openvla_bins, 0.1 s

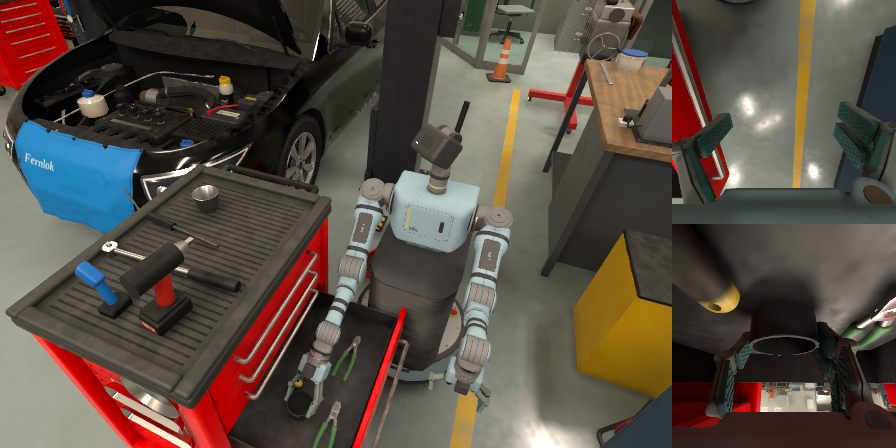R -109 544 1180, -37 93 3, 85 35 -40, 73. L 329 477 1075, -1 76 65, 92 26 -29, 120. Camera 1707, 1 -76 -64

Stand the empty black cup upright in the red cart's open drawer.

128 129 128 128 128 128 135 128 128 128 128 128 128 255
